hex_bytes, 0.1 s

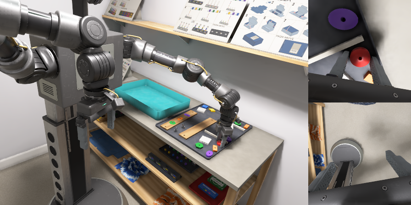R -132 384 537, 0 100 0, -45 0 -89, 110. L 440 714 1005, 0 100 0, 11 0 -99, 47. Base. Camera 733, 4 44 90, 100 -9 0

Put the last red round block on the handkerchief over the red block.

800800800800800800000800800800800800800B4A800800800
